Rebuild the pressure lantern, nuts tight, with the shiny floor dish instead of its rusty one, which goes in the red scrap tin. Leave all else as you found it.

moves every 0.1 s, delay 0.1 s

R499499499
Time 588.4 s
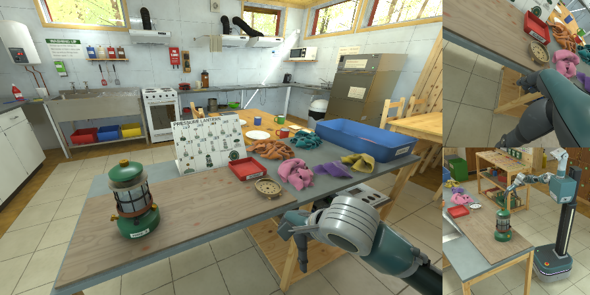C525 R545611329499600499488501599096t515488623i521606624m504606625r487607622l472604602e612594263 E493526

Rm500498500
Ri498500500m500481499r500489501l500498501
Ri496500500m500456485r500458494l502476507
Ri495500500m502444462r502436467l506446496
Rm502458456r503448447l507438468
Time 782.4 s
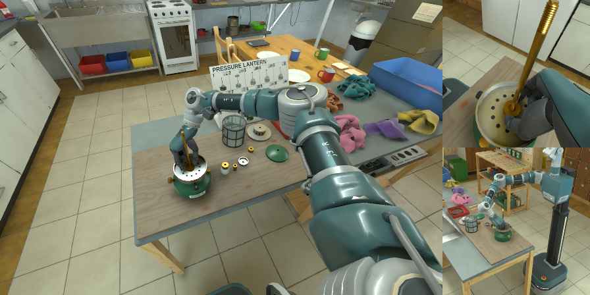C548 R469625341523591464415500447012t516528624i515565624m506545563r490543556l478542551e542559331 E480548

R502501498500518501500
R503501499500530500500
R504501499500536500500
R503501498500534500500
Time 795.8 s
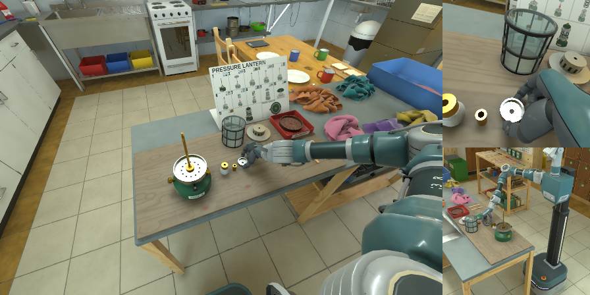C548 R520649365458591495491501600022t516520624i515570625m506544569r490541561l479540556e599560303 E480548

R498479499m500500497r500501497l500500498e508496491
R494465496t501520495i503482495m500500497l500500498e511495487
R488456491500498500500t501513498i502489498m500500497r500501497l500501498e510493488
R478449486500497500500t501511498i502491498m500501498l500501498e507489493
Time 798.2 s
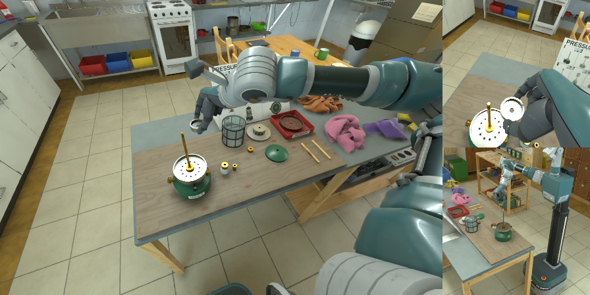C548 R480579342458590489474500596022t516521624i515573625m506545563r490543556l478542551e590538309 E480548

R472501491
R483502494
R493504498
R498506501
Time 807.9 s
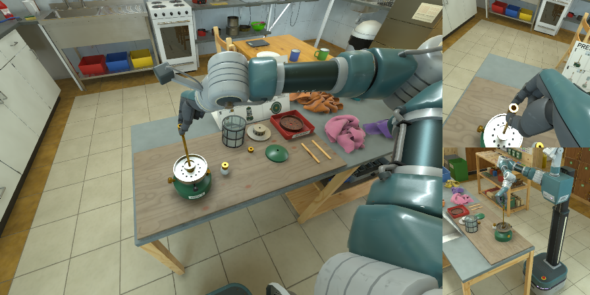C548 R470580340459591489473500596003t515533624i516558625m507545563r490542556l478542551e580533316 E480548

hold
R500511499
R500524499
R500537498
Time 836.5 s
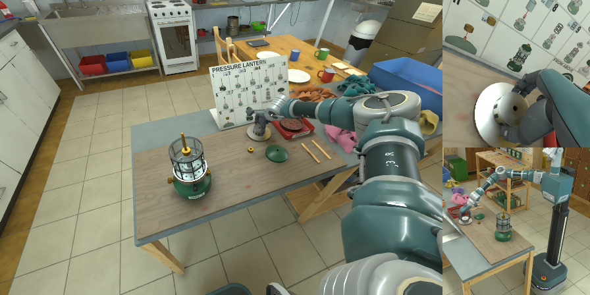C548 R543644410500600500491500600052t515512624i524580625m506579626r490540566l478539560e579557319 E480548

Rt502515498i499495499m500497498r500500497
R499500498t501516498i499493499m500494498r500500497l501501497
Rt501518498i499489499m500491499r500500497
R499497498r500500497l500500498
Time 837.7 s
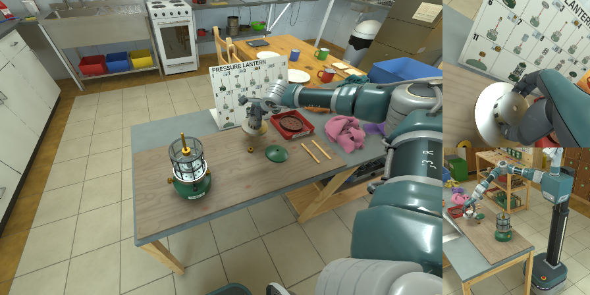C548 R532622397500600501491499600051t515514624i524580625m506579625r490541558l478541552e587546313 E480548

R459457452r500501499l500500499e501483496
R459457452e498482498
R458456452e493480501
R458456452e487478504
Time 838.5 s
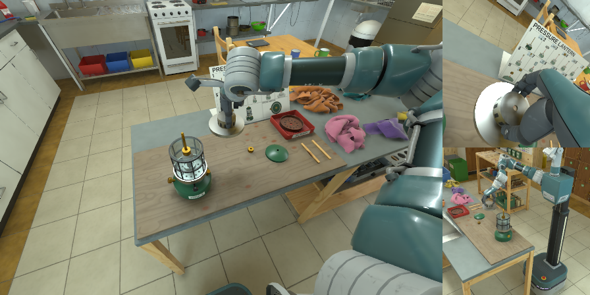C548 R502589362500600501491499600051t515514624i524580625m506579625r490542556l478542551e583529312 E480548

R473472469e481479503
R482481478e487486501
R491490489e494493500
hold
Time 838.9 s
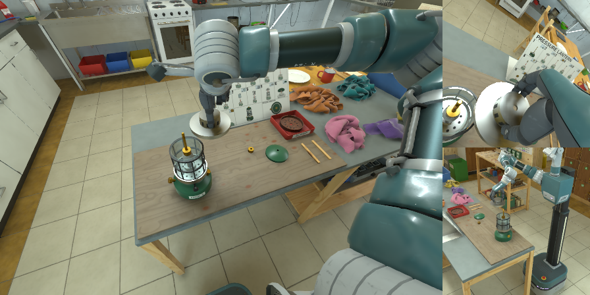C548 R490576347500600501491499600051t515514624i524580625m506579625r490542556l478542551e575521314 E480548

hold
R499500498
R497499497
R487500494
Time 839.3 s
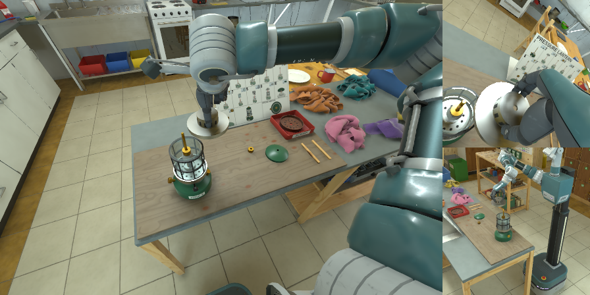C548 R488574346500600500491500600051t515514624i524580625m506579625r490542556l478542551e574520314 E480548

R475500491500500501500
R464501488
R460502487
R468509488
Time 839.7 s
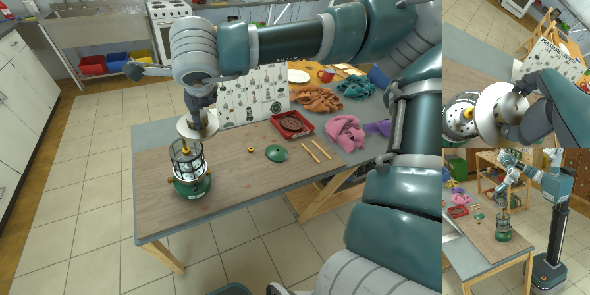C548 R480574343499600500491500600051t515514624i524580625m506579625r490542556l478542551e565517317 E480548

R479515491e479499507
R491520494
R496520496
R499516498
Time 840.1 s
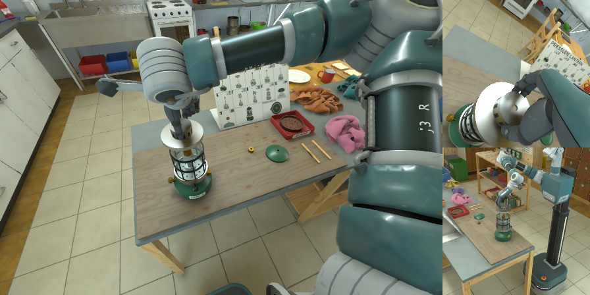C548 R470580340499600500491500600051t515514624i524580625m506579625r490542556l478542551e556517320 E480548

R500509500
R501506501
R501506501
R500505500501500500500
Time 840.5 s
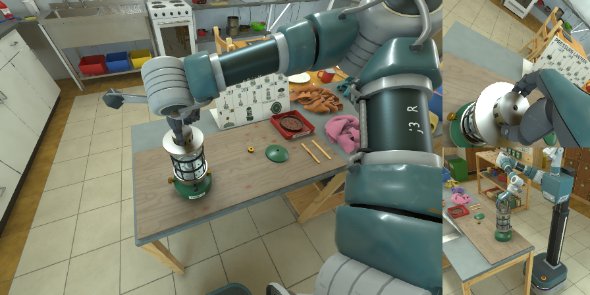C548 R470585340499600500491500600051t515514624i524580625m506579625r490542556l478542551e555519321 E480548

R500504499
hold
R499500498
hold
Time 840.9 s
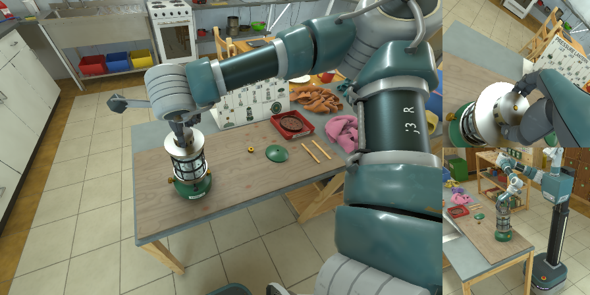C548 R471587340499600501491499600051t515514624i524580625m506579625r490542556l478542551e555520322 E480548

hold
R499509498502500499500
R499517498504500498500
R499519498503500498500
R499513499
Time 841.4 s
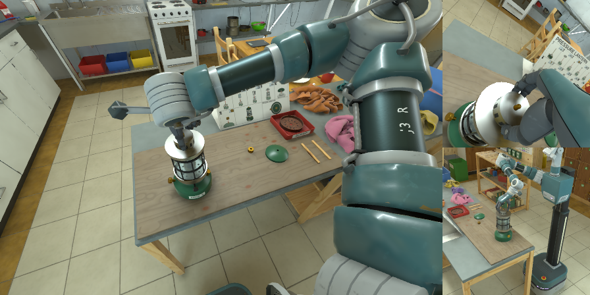C548 R470591340500600503491497600051t515514624i524580625m506579625r490542556l478542551e553521323 E480548

R500508499498500501500
R500505499496500502500
R500502499
R500501499499500501500
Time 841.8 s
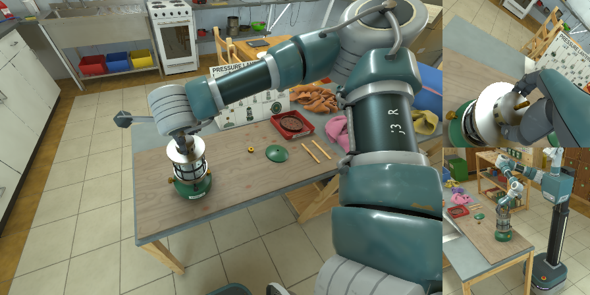C548 R471595340500600502491498600051t515514624i524580625m506579625r490542556l478542551e553524324 E480548

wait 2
R499501498t501513498i499492499m500495499r500501500
Rt500505500i500497500m500498500
Rt500499500i500501500m500501500r500499500
Rt500499500i500501500m500501500r500499500
Rt500498500i500502500m500502500
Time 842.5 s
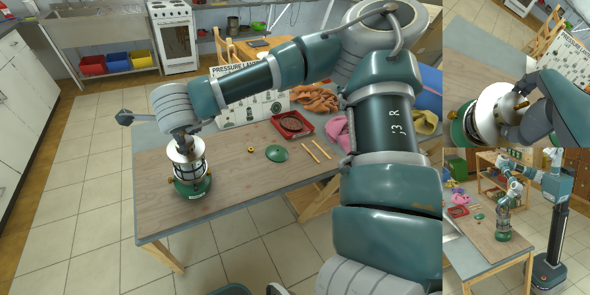C548 R471595340499600501491499600053t515512624i524581625m506580625r490542556l478542551e553524324 E480548

Rt500498500i500502500m500502500
Rt500497500i500503500m500503500
Rr500500501l500499501
R499497499i500501500m500502500r500498503
R499487499r500499506l501498505
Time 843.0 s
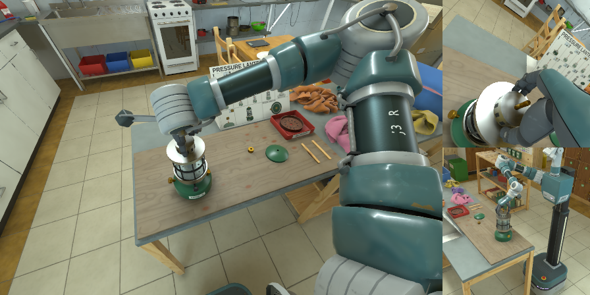C548 R471596340499600500491500600060t515509624i524584625m506583625r490542557l478541551e553524324 E480548

R500475499l501499504
R504463499r500500503l501498504
R510460499t500498500i500503500m500503500r500500502l501500504e517483487
R524471502t500492500i500508500m500509500r500500502l500500504e529491486
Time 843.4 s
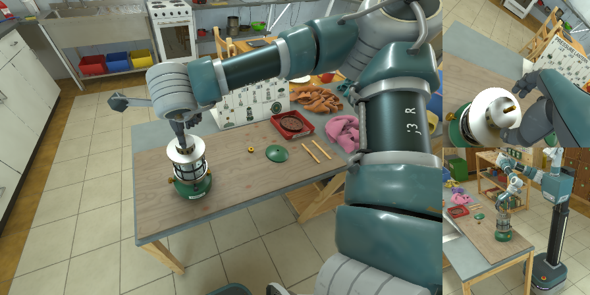C548 R471587340499600501491499600060t515509624i524584625m506584625r490541562l479539556e556520322 E480548

R537489505t500487500i500513500m500514500e541504486
R547512513t500484499i500514500m500516500r500500502e548519488
R550530519t500486499i500511500m500514500r500500502
R551540522500500499500i500508499
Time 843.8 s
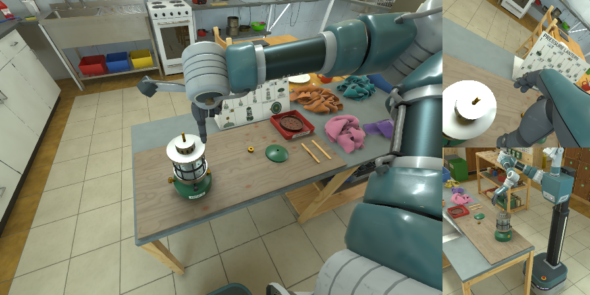C548 R485581343499600501491499600086t515496624i524598626m506598625r490540564l478539559e571521316 E480548

R551542522
R551542522
R552542522
R552542523
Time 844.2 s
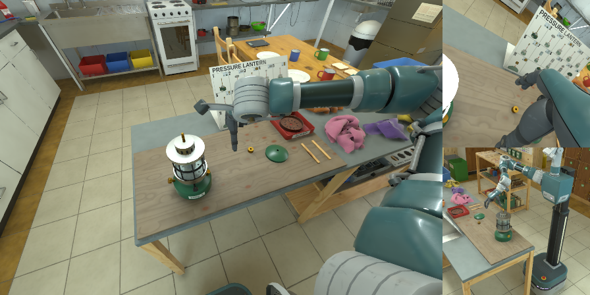C548 R508601354499600500490500600096t515488623i524605624m506606625r490540566l478539560e589536310 E480548

R552542523
R552542522
R552542522
R552542523
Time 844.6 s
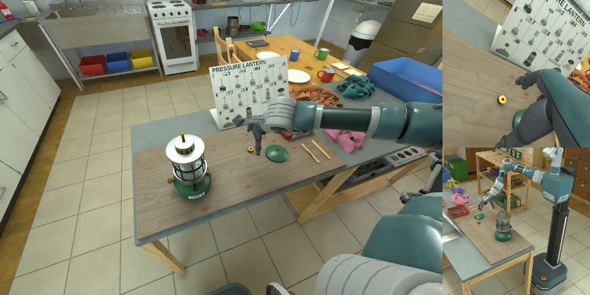C548 R527616363499600500490500600096t515488623i524605624m506606625r490540566l478539560e601547299 E480548

R551540523
R548537521
R542533518
R531524513502500499500
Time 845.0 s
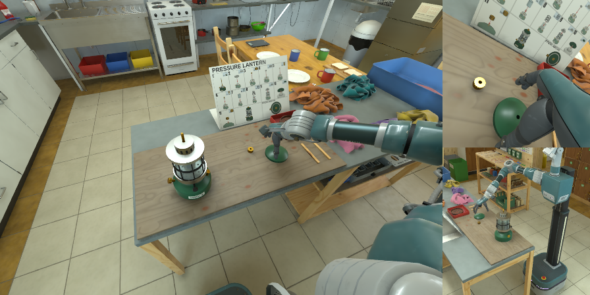C548 R550635374499600500490500600096t515488623i524605624m506606625r490540566l478539560e606553294 E480548

R521516509e501506500
R510507504e500505500
R503502500e500503501
Re500500501
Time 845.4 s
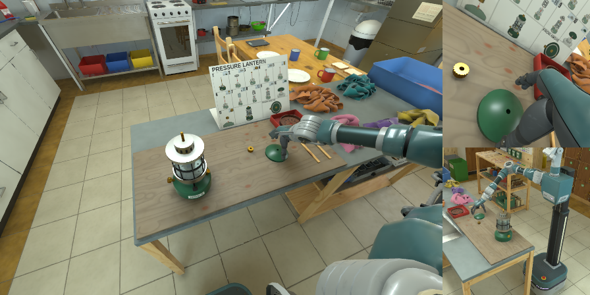C548 R558640378500600501490499600096t515488623i524605624m506606625r490540566l478539560e606555293 E480548

hold
hold
R499504499
R500511499
R500515499
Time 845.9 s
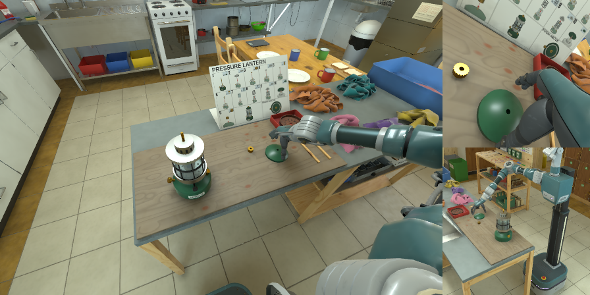C548 R558640378500600502490498600096t515488623i524605624m506606625r490540566l478539560e606555293 E480548

R500516499
R499515499500498500500
R499514498500494500500t500505501i500497501m500499500
R499509498500497500500t500509501i500493501m500493500e498505501
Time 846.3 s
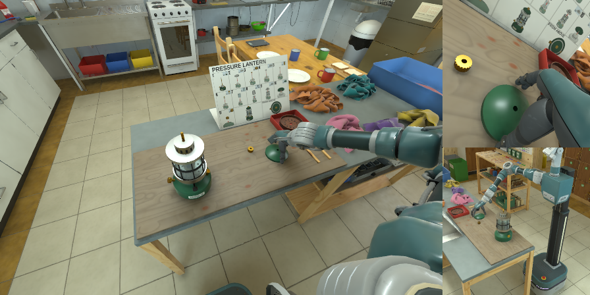C548 R558647378500600502490498600096t515488623i524605624m506606625r490540566l478539560e604556296 E480548

R500503499500503500500t500509501m500489500
R500502498499505500500t500503501i500498500m500494500
Ri500501500m500493500
R500503498500501500500t501509502i499496501m500497501
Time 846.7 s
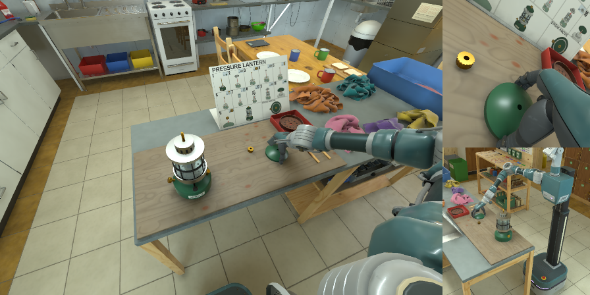C548 R558649378500600502490498599096t514491623i524602625m507602625r490540566l478539560e604557297 E480548

R500502497500501500500t502517503i499492502m500494502r500500498l501500498
R500502497t502524503i499489502m499491502r500500497
Rt502524502i499489502m499489501l501500497
Rt502522502r500500497
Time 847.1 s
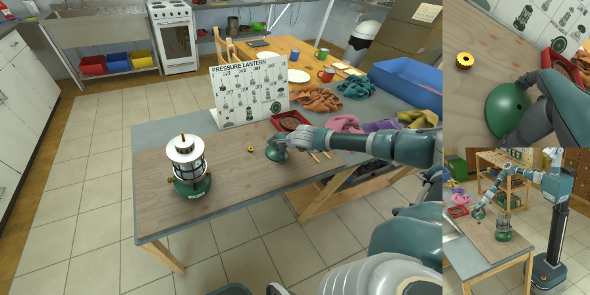C548 R558649378499600502490498600095t514493624i524601625m507603625r490540564l479539558e604557297 E480548

R500495498i499488502r500500497l501500498
R499483497l500500498
R492468495r500500497l500500498
R483458491
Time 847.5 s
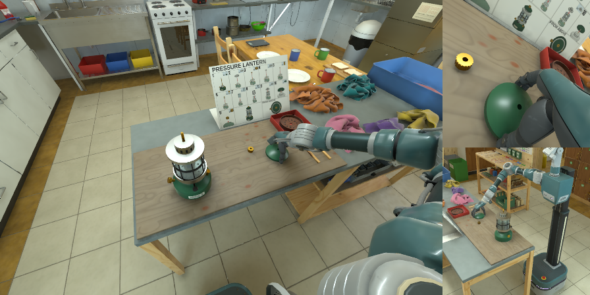C548 R558647377500600501491499600093t514493624i523601625m506602625r491540561l479539556e605557295 E480548

R469455486i500488502r499500497l500501498
R457456482
R450456479
R448456478r500501499l500501498
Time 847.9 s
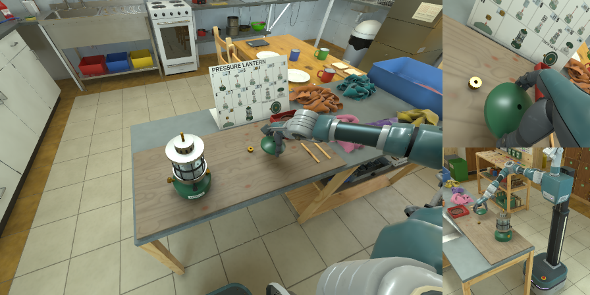C548 R547630373500600502491498600093t514493624i524601625m506602625r490540558l479540553e607555292 E480548

R449455477e487486517
R449456477
R449455477t500521502r500501499l500501499
R449456477
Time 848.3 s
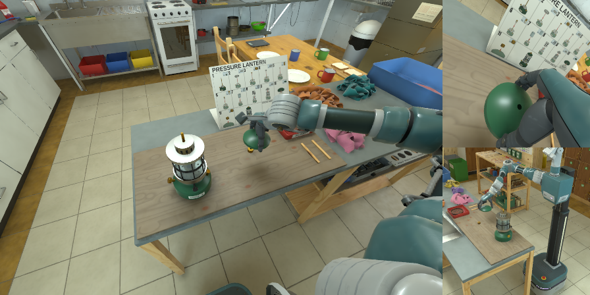C548 R527612364500600502491498600093t515493624i524601625m506602625r490541557l478541551e602550299 E480548

R449456478
R449456478r500502499
R449456477e463471525
R450456477e460468522
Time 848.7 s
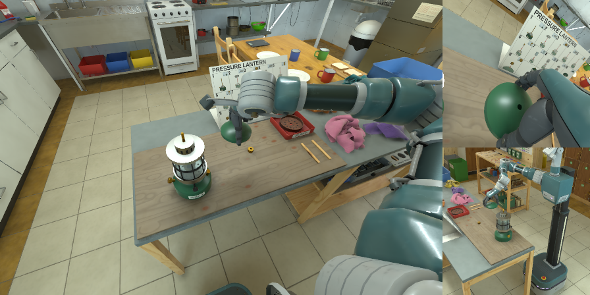C548 R506594355500600502491498600093t514493624i524601625m506602625r490542556l478542551e590542310 E480548

R455462480e464470517
R463469483
R475484488
R487499493
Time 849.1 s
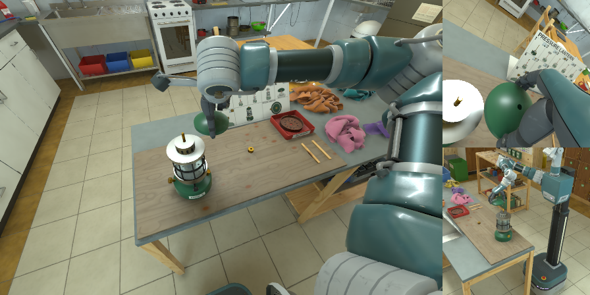C548 R489579347500600502491498600093t514493624i524601625m506602625r490543556l478542551e575529318 E480548

R495506497
R498504498
hold
hold
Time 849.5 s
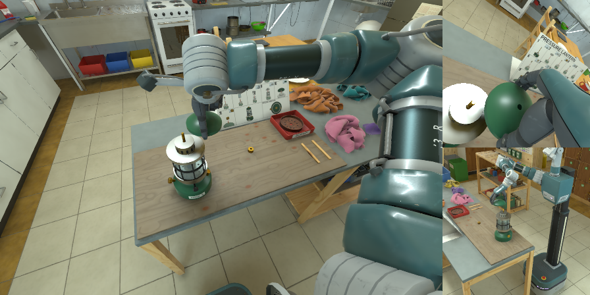C548 R485579345500600501491499600093t514493624i524601625m506602625r490543556l478542551e571529319 E480548

R489500495
R478501492
R467501488
R464502487
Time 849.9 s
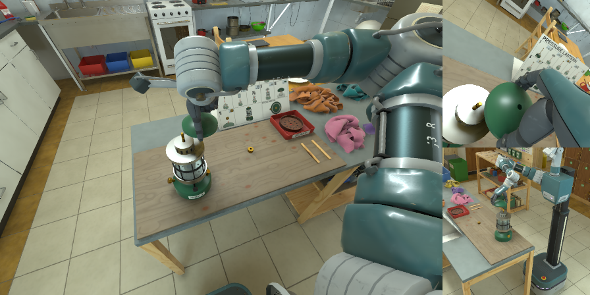C548 R482579344500600501491499600093t514493624i524601625m506602625r490543556l478542551e566528321 E480548

R471504487500500501500
R482507490
R494507495
R499506499
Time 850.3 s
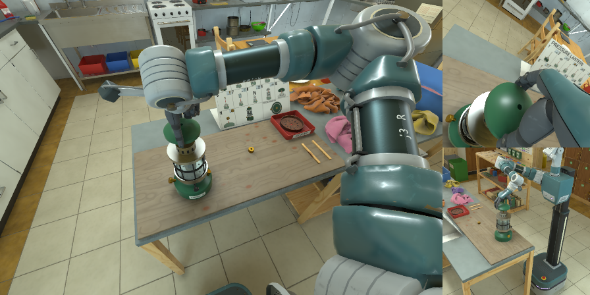C548 R470582339499600501491499600093t514493624i524601625m506602625r490543556l478542551e556527324 E480548

R501506501t499521502i500487502m500490500
R501506502
R500505500
R499503499
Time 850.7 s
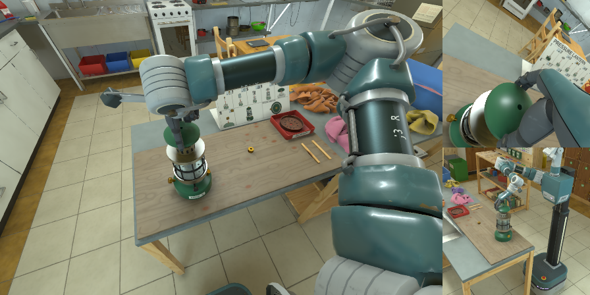C548 R470584340499600501491499600093t513493624i524601625m507602625r490543556l478542551e555528325 E480548

R499502498
Rt502522502i499488502
hold
hold
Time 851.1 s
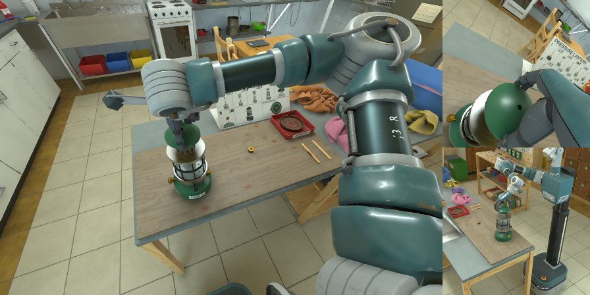C548 R470586340499600501491499600093t512493624i524601625m507602625r490543556l478542551e555529325 E480548

R499506498
R499513498
R499516498
R499513499t501516503i499491502m500493501
